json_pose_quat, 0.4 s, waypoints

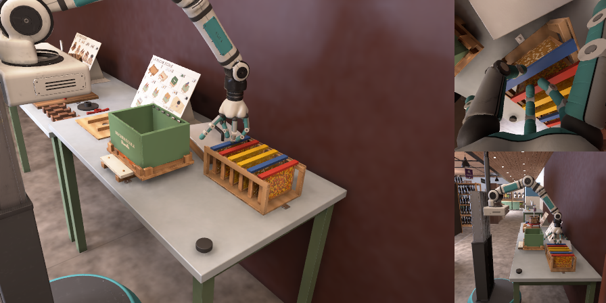R 650 -146 150, 0 0 -100, 0 -100 0, 30, tips 0 -23 147, 113 -37 129, 13 19 146, -13 19 146, -113 -37 129. Base. Camera -189 -1037 718, 60 65 -46, 75 -65 6
{"arm": {"position": [0.650, -0.146, 0.150], "rotation": [0.000, 1.000, 0.001, -0.001], "gripper": 0.030, "thumb": [0.000, -0.023, 0.147], "index": [0.113, -0.037, 0.129], "middle": [0.013, 0.019, 0.146], "ring": [-0.013, 0.019, 0.146], "little": [-0.113, -0.037, 0.129]}, "base": [0.000, 0.000, 0.000]}

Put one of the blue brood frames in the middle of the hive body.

{"arm": {"position": [0.651, -0.147, 0.129], "thumb": [0.000, -0.023, 0.146], "ring": [-0.013, 0.018, 0.146]}}
